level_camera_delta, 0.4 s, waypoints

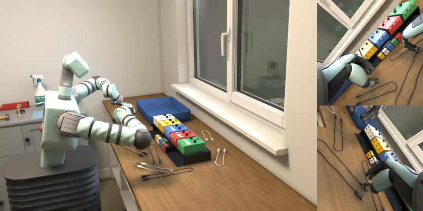R -157 717 1763, -1 100 0, 72 1 70, 19, tips 13 23 105, 20 55 105, 5 55 105. L -207 640 1908, 0 100 0, -95 0 -30, 20, tips 12 -23 105, 20 -55 105, 5 -55 105. Base. Camera 804, -2 29 96, 100 5 0

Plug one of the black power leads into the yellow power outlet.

R496516510500510499501t500499500i500500500m500500500 L500500499500500500501t500500500i500499500m500500501 B500500500
